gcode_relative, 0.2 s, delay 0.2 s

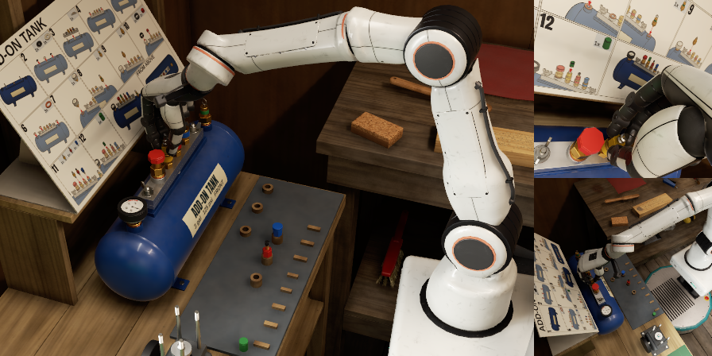R 696 -163 277, 4 1 -100, 81 -58 3, 8, tips 21 51 176, 35 80 178, 9 80 177, -15 61 79, -32 60 72. Base. Camera 187 1088 1263, 18 -76 -63, -97 -24 1

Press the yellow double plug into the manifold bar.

G91 G1 X-8.6 Y1.2 Z21.9 A0.0 B0.1 C-1.2 S15.2
M100 (thumb) -0.1 -3.4 0.1
M100 (index) -0.3 4.0 -0.3
M100 (middle) 0.0 3.7 0.2
M100 (ring) 0.2 -1.7 2.1
M100 (little) 0.2 -1.5 1.6
